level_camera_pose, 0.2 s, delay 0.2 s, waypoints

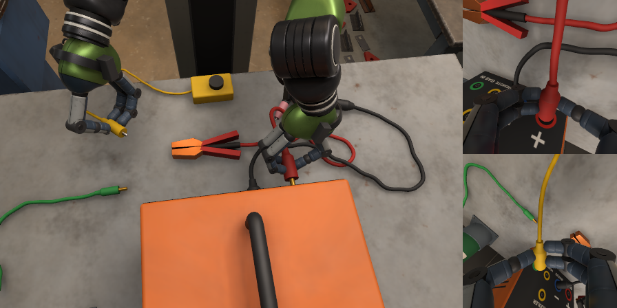R -182 478 248, 7 91 -42, 50 33 80, 10, tips 0 -14 129, 12 13 130, -12 14 130. L 105 540 204, -29 87 -40, 93 36 11, 18, tips 0 29 128, 12 -6 130, -12 -6 130. Base. Camera 617, 3 92 39, 100 -3 0
R455619312507591458550533580010t500500500i500500500m500500500 L526635301471587460593536511018t500500500i500500500m500500500 B500500500

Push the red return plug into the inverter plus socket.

R455619312507591459549532581000t500515491i500482486m500485490 L526639301472588461593535512004t500482493i500516487m500516488 B501500500
